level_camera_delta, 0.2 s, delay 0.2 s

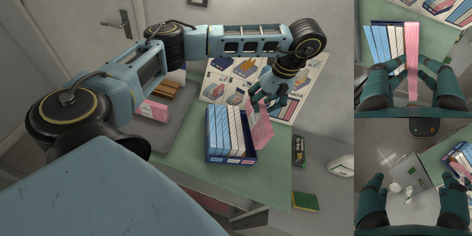R 405 230 38, 0 100 0, -62 0 78, 112, tips 19 -66 131, 19 66 131, -19 66 131, -19 -66 131. L 271 428 355, -2 100 0, 100 1 -7, 17, tips 19 15 130, 19 -18 131, -19 -17 131, -19 16 130. Base. Head 51 54. Camera 636, 0 81 58, 100 0 0

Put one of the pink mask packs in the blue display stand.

R500500500500500500500i500500500m500500500 L505542498500501499485t500490496i500517493m500516493r500485494 B500500500
